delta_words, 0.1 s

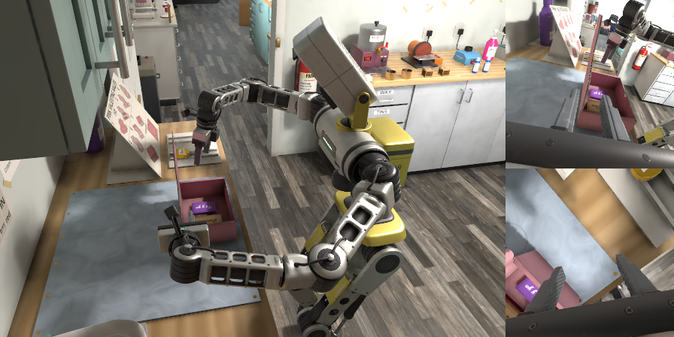R -169 735 1207, -17 98 4, 27 1 96, 73. L -170 658 787, -19 21 96, 98 0 20, 30. Base. Camera 842, 0 55 84, 100 -1 0

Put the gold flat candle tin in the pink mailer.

R left 28 down 8 away 45 cw 17 open 1 L right 0 B500500500
